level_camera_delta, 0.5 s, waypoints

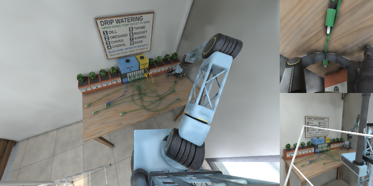R 454 802 846, -1 98 21, -95 -7 29, 1, tips 0 -16 156, 30 117 163, 0 8 158, -30 114 165. Base. Head -2 54. Camera 1605, 0 81 59, 100 0 0

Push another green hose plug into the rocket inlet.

R492474492500500500499t500509497i500490507m500488494r500485509 B500500500 E498500
